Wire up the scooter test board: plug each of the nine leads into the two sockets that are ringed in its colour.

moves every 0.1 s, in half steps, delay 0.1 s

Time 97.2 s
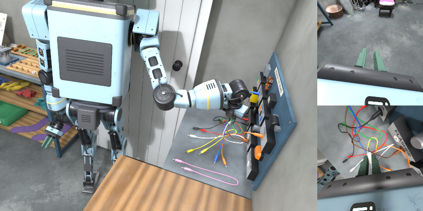C536 R608664456522596519567500426010e521630449 L349774497466555424416519551022e359667541

R516512488508558487500
R513516491505560487500
R511518495504558485500
R510524498503558483500e478550538
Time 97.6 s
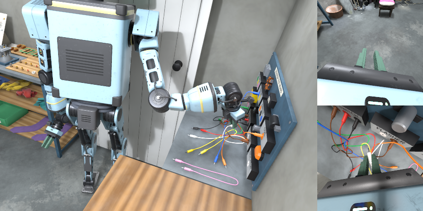C536 R611667454538592510528499404010e516639454 L349774497466555424416519551022e359667541

R510528498501558484500e482552544
R513530498500556486500e489548547
R518530497498552487500
R530524491498542490500
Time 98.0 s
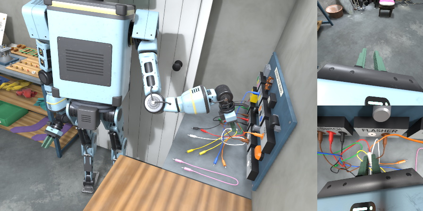C536 R614673454549587492485499401010e514649464 L349774497466555424416519551022e359667541

R540514487497528492500
R535508487499514496500
R526504492
R514502495500500500500
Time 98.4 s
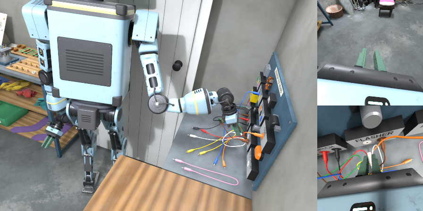C536 R622676451551584482468499405010e520650467 L349774497466555424416519551022e359667541

hold
hold
hold
hold
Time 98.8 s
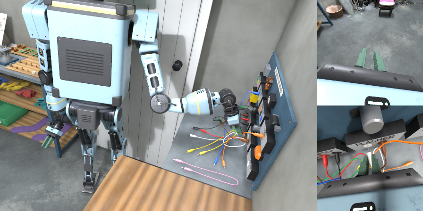C536 R623676451551584481468499405010e521649467 L349774497466555424416519551022e359667541

hold
R502500499
R505500497
R509498496501500502500
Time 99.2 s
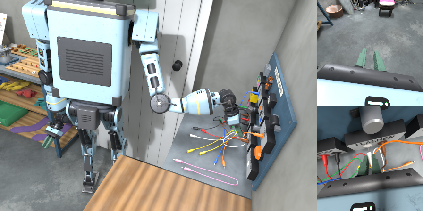C536 R623676451551584481468499405010e521649467 L349774497466555424416519551022e359667541

R512498496
R512500496
R509500496
R511500495
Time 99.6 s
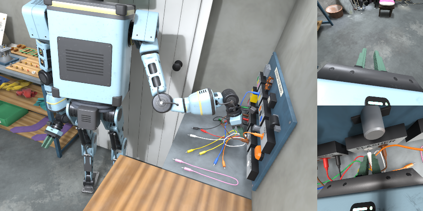C536 R625676450550585482468499405010e524648467 L349774497466555424416519551022e359667541

R514500495
R514500495
R514500495499500498500
R517502493
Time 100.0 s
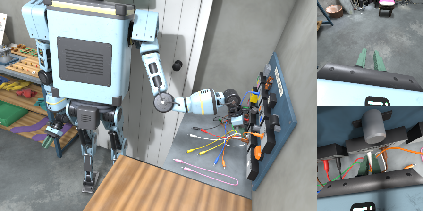C536 R627676449549585482468499405010e526647467 L349774497466555424416519551022e359667541

R519502492
R519502492
R521502492499500498500
R526502492
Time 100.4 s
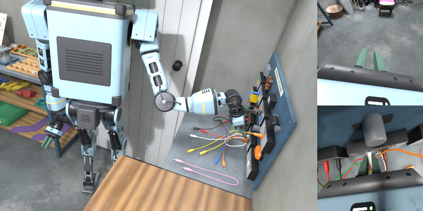C536 R627676449549586483468499405010e527646467 L348774497466555424416520551022e359667541

R503504498500500500500
hold
hold
hold
